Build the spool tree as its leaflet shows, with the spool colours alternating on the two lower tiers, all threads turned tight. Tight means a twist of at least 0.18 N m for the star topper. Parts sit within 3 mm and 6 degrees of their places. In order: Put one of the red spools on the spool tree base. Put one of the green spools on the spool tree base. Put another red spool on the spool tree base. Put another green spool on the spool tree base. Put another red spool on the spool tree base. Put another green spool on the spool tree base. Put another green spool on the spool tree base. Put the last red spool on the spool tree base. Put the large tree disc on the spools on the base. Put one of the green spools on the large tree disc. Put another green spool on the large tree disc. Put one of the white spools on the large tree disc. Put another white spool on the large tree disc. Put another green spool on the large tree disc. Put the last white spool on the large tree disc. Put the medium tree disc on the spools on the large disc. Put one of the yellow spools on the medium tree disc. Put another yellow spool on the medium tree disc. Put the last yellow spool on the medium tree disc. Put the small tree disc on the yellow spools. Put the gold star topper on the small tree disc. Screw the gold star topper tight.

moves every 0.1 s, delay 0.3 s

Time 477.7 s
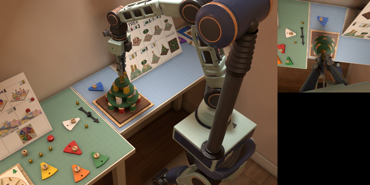C544 R481723519500600500544500590008e548620474

R500501500499446500535
R500500500500445500500
R501500500500444500500
R501500500499445500500
R500500500499445500500
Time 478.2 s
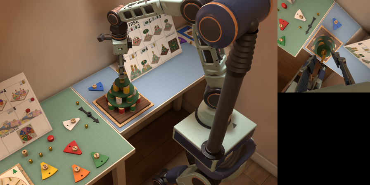C544 R481723519500600500480500598067e549619475

R500500500499444500500
R500500500500444500500
R500500500500444500500
R500500500499445500500
R500500500499445500500
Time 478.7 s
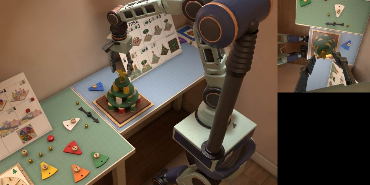C544 R481723519500600500405500531068e550619478

R500500500499445500500
R500500500499445501500
R500500500499445501500
R500500500499445500500
R500500500500444500500
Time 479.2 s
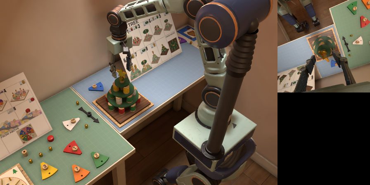C544 R481723519500600500426500433068e552619480

R500500500500444500500
R500500500499444500500
R500500500499445500500
R500500500499445501500
R500500500499445501500
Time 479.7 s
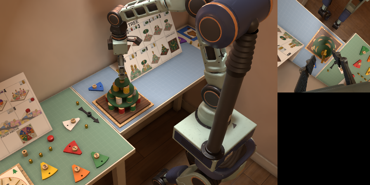C544 R481723519500600500521500402068e553619483

R500500500500444500500
R500500500500444500500
R500500499499445500500
R500500500499445501500
R500500500499445501500
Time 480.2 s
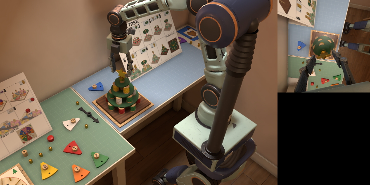C544 R481723519500600500595500469068e555620486

R500500500500445500473
R500500500500445500500
R500500500499449501460
R500500500499468501460
R500500500500489500460
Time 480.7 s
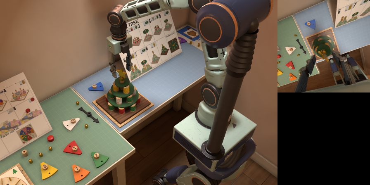C544 R481723519501600500574499567063e556620489

R500500500500499500469
hold
hold
hold
hold
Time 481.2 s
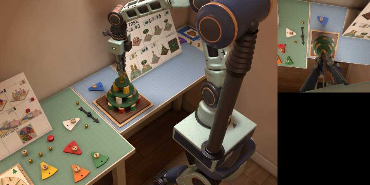C544 R481723519500600500544500590008e557621491

R500501500
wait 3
R500501500500522500500
R500501500501545499500
R500501500501553499500
R500501501501553499500
R500501501501553500500
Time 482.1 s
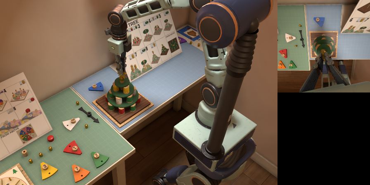C544 R481723519500600500563500577007e557621491

R501501501501554500500
R501501501501554499500
R501501501501553499500
R501501501501554499500
R501501501501554499500
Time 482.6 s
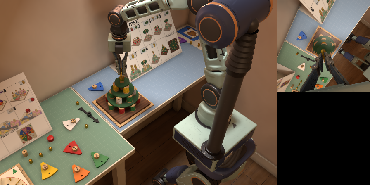C544 R481723519500600500599500488007e556620487

R501501500501554499500
R501501500501554498500
R501501500501553498500
R501501500501554498500
R501501500500553499500
